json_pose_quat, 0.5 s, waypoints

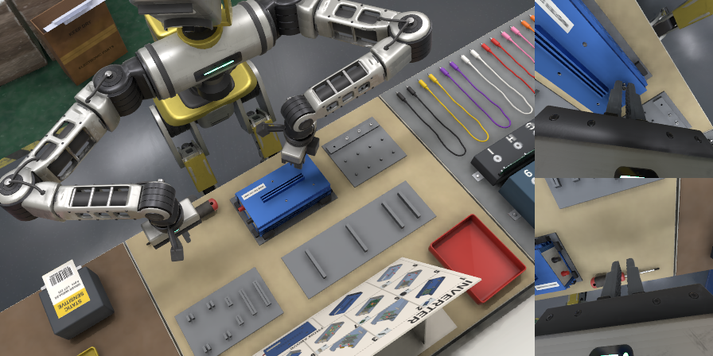R 368 -250 120, 0 0 -100, 5 -100 0, 11. L 312 90 79, 0 0 -100, -62 78 0, 8. Base. Camera 835 -209 1155, -43 17 -89, 48 87 -7
{"right": {"position": [0.368, -0.250, 0.120], "rotation": [0.001, -1.000, -0.024, -0.001], "gripper": 0.011}, "left": {"position": [0.312, 0.090, 0.079], "rotation": [0.001, -0.330, 0.944, -0.002], "gripper": 0.008}, "base": [0.000, 0.000, 0.000]}

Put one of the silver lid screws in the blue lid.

{"right": {"position": [0.368, -0.251, 0.119], "rotation": [0.001, -1.000, -0.022, -0.001]}, "left": {"position": [0.312, 0.090, 0.077], "gripper": 0.000}}
